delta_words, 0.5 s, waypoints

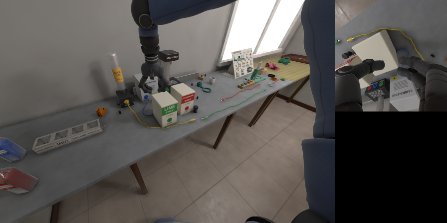R -73 328 566, 0 99 15, -100 -1 1, 29, tips 0 -26 159, 15 25 160, -15 25 160. Base. Head -5 40. Camera 568, 0 65 76, 100 0 0

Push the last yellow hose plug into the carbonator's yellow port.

R right 132 up 2 near 24 tipnear 1 cw 34 close 1t500500500i500500500m500500500 B500500500
